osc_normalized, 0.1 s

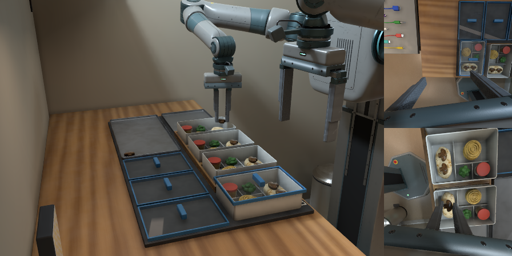R 431 -208 937, 0 0 -100, 92 -39 0, 27. L 552 348 1115, 0 0 -100, 0 -100 0, 128. Base. Camera 1098 928 1399, -40 -84 -35, -90 44 -2

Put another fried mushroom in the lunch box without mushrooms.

[0.000, 0.000, 0.000, 0.000, 0.000, 0.000, 0.59, 0.000, 0.000, 0.000, 0.000, 0.000, 0.000, -1.00, 0.000, 0.000, 0.000]
